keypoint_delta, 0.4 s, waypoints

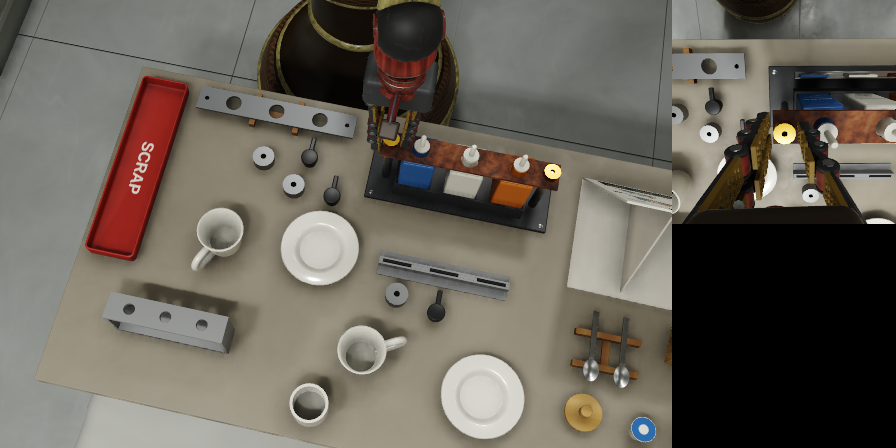R 88 1067 535, 0 100 0, 98 0 -18, 30. Camera 1221, 0 94 34, 100 0 0

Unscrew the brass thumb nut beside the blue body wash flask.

R500500499507500516494500481
